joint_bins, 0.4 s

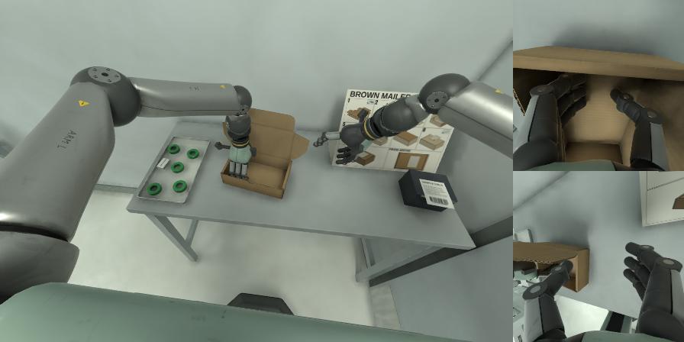R joints 85 53 -82 100 -63 0 -127, 621 -182 151, 32 41 -85, -4 -89 -45, 79, tips 0 -49 145, 23 48 147, 0 47 147, -23 48 147. L joints 95 17 -116 74 -67 12 -42, 602 115 20, -1 -2 -100, 98 -19 -1, 36, tips 0 27 145, 23 -27 146, 0 -26 147, -23 -26 147. Torso joints 699. Base. Camera 127 7 620, 62 7 -78, 12 -99 0

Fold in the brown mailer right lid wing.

155 77 102 61 96 161 133 160 128 128 128 128 128 128 128 128 128 128 128 128 129 129 129 130 127 128 129 78 128 128 128 128 128 128 128 128 128 128 128 128 125 128 128 128
